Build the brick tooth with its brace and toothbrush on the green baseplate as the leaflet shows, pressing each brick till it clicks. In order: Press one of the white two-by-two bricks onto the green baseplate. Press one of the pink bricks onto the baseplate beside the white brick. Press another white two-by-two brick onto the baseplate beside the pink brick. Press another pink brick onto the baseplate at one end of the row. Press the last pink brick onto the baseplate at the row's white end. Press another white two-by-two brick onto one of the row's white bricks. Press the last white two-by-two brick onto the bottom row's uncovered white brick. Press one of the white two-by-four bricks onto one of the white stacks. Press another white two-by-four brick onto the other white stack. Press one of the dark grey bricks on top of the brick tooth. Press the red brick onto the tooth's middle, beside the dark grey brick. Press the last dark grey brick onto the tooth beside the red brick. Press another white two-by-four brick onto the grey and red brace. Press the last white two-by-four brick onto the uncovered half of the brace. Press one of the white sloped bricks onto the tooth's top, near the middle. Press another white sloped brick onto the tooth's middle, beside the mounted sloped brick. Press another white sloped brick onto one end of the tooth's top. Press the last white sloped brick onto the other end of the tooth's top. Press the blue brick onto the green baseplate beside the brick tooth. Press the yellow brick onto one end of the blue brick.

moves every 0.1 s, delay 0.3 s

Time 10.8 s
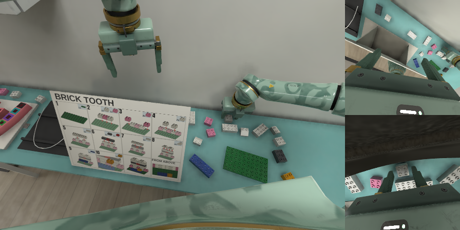C557 R564653341501599512600500492048e611565292 L475579332500600499599500514110e415518294 E491557

R500500499500500500469
hold
R500497499500501500500
R500484497500503500500
R501471494500507500500
R502471486500519500500
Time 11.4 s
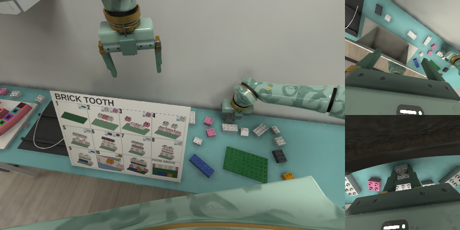C557 R564655341501599512600500492030e611566292 L475579332500600499599500514110e415518294 E491557

R502480477500530500500
R502489472499536500500
R502494470499538500500
R502497471500538500500
R503498470500539500500
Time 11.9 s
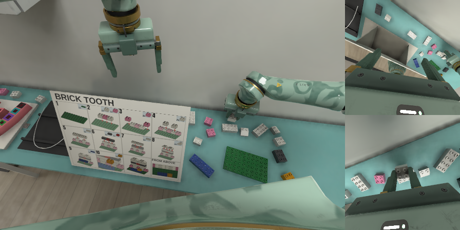C557 R564644334505599512592500461030e616562289 L475579332500600499599500514110e415518294 E491557

R503500470499539501500
R502502470499538501500
R502505470500538500500
R501507470500538500500
R501509473499535500500
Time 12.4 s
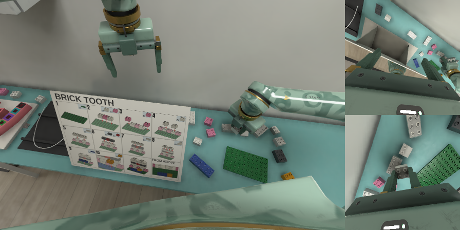C557 R565643319510599506545501411030e620564283 L475579332500600499599500514110e415518294 E491557

R501509476499530500500
R501509481500524500500
R500509485500520500500
R500509490500514500500
R500508493500508500500
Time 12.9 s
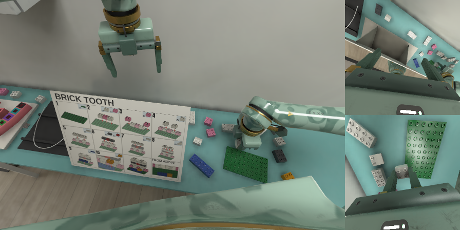C557 R566647305512599498485500401030e621568278 L475579332500600499599500514110e415518294 E491557

R500505496500504500500
hold
hold
hold
R501501501
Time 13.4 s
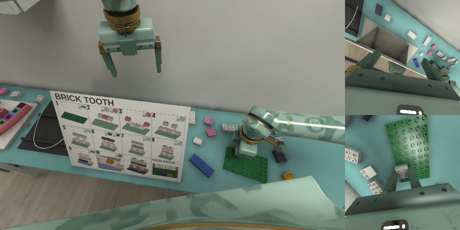C557 R566651301511599496467500406030e621570276 L475579332500600499599500514110e415518294 E491557

R501503501
R501504501
R500505500
R500508499
R500511499
R500511499
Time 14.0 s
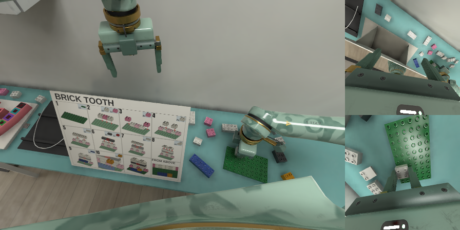C557 R567652302511599496467500406030e621570276 L475579332500600499599500514110e415518294 E491557

R500508499
R500505499
R500502499
R500501499
hold
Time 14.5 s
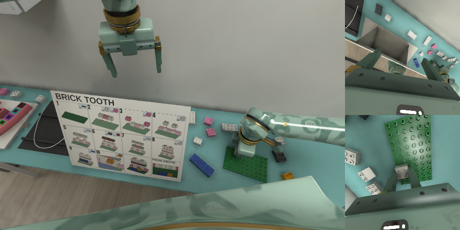C557 R567653302512599497467501406030e621571277 L476580333500600499599500514110e415518294 E491557

hold
R500501499500500500518
hold
hold
hold
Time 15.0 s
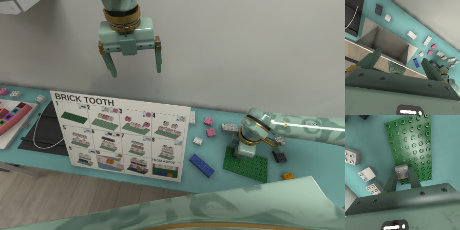C557 R567653302512599497467501406049e621571276 L475579332500600499599500514110e415518294 E491557

R500497500
R499484501500501500500
R496472503500505501500
R486473511501516502500
R477482519501527503500
R472490523501533503500
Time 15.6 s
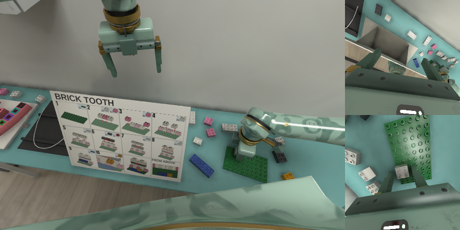C557 R566651302512599497466501406048e621570276 L475579332500600499599500514110e415518294 E491557

R471495524502535503500
R471498524503535503500
R472501524503533503500e479513514
R474504523503531502500e480508517
R477506520503528501500e481504517
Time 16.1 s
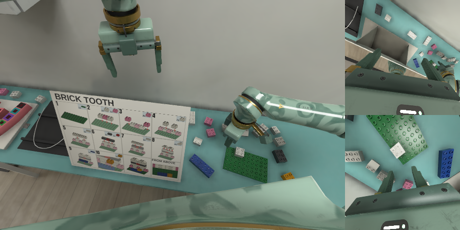C557 R554642312504600495423500436048e613575283 L475579332500600499599500514110e415518294 E491557

R483508514503521501500e486503512
R489509510503514501500e490503506
R495506504e495503502
hold
R500500500500500500500
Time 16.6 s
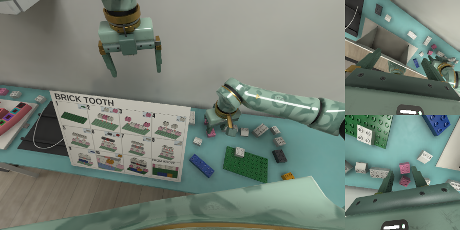C557 R543645322500600499403500477048e606577289 L476579332500600499599500514110e415518294 E491557

hold
hold
R500509500
R500518500e496502502
R500520500e496502502
